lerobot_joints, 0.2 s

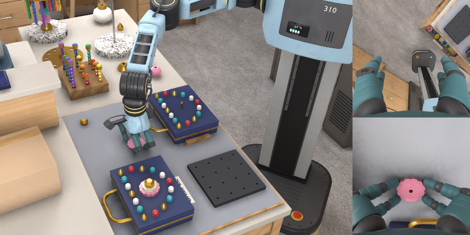R joints 83 47 -96 64 -90 77 -39, 569 -362 6, 0 0 -100, -57 -82 0, 40, tips 19 -28 112, 19 28 112, -19 28 112, -19 -28 112. L joints 145 38 -126 84 -50 98 -55, 473 234 343, 0 0 -100, 0 -100 0, 112, tips 19 66 131, 19 -66 131, -19 -66 131, -19 66 131. Torso joints 617. Base. Camera 1408 128 920, -71 -31 -64, -42 90 3
{"right_j1.pos": 82.6, "right_j2.pos": 47.4, "right_j3.pos": -96.4, "right_j4.pos": 63.7, "right_j5.pos": -89.6, "right_j6.pos": 76.9, "right_j7.pos": -38.7, "right_grip.pos": 36, "right_thumb_x.pos": 18.6, "right_thumb_y.pos": -28.1, "right_thumb_z.pos": 112.3, "right_index_x.pos": 18.6, "right_index_y.pos": 28.2, "right_index_z.pos": 112.4, "right_middle_x.pos": -18.6, "right_middle_y.pos": 27.9, "right_middle_z.pos": 112.2, "right_ring_x.pos": -18.6, "right_ring_y.pos": -27.8, "right_ring_z.pos": 112.1, "left_j1.pos": 145.2, "left_j2.pos": 38.4, "left_j3.pos": -125.9, "left_j4.pos": 84.3, "left_j5.pos": -50.3, "left_j6.pos": 98.2, "left_j7.pos": -54.8, "left_grip.pos": 100, "left_thumb_x.pos": 18.5, "left_thumb_y.pos": 66.1, "left_thumb_z.pos": 131.0, "left_index_x.pos": 18.6, "left_index_y.pos": -66.1, "left_index_z.pos": 131.0, "left_middle_x.pos": -18.6, "left_middle_y.pos": -66.1, "left_middle_z.pos": 131.0, "left_ring_x.pos": -18.6, "left_ring_y.pos": 66.1, "left_ring_z.pos": 131.0, "t1.pos": 616.7, "forward.pos": 0.0, "left.pos": 0.0, "turn_left.pos": 0.0}

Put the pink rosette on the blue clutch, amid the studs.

{"right_j1.pos": 82.4, "right_j2.pos": 47.3, "right_j3.pos": -96.4, "right_j4.pos": 63.6, "right_j5.pos": -89.5, "right_j6.pos": 76.9, "right_j7.pos": -38.7, "right_grip.pos": 31, "right_thumb_x.pos": 18.6, "right_thumb_y.pos": -25.1, "right_thumb_z.pos": 109.3, "right_index_x.pos": 18.6, "right_index_y.pos": 25.2, "right_index_z.pos": 109.4, "right_middle_x.pos": -18.6, "right_middle_y.pos": 24.9, "right_middle_z.pos": 109.2, "right_ring_x.pos": -18.6, "right_ring_y.pos": -24.8, "right_ring_z.pos": 109.1, "left_j1.pos": 145.2, "left_j2.pos": 38.3, "left_j3.pos": -125.9, "left_j4.pos": 84.2, "left_j5.pos": -50.3, "left_j6.pos": 98.2, "left_j7.pos": -54.8, "left_grip.pos": 100, "left_thumb_x.pos": 18.5, "left_thumb_y.pos": 66.1, "left_thumb_z.pos": 131.0, "left_index_x.pos": 18.6, "left_index_y.pos": -66.1, "left_index_z.pos": 131.0, "left_middle_x.pos": -18.6, "left_middle_y.pos": -66.1, "left_middle_z.pos": 131.0, "left_ring_x.pos": -18.6, "left_ring_y.pos": 66.1, "left_ring_z.pos": 131.0, "t1.pos": 616.5, "forward.pos": 0.1, "left.pos": -0.1, "turn_left.pos": 0.0}
